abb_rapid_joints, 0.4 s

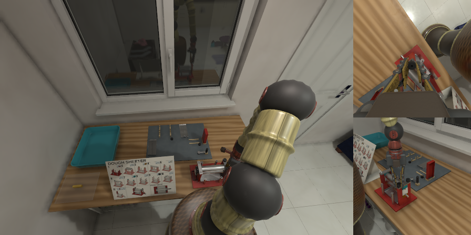R joints 59 11 42 115 1 13 88, 225 -321 182, 0 0 -100, -53 85 0, 22. Torso joints 379. Base. Camera 44 151 1090, 60 -31 -74, -46 -89 0
MoveAbsJ [59.0,10.5,41.5,115.4,1.0,12.6,87.9], vmax, fine, tool0;
g_MoveTo 22.2;
Set_torso [378.8];
Set_base [0.0,0.0,0.0];

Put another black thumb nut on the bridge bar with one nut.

MoveAbsJ [58.8,10.7,41.4,115.5,0.6,12.4,141.8], vmax, fine, tool0;
g_MoveTo 0.3;
Set_base [-0.2,0.0,0.0];
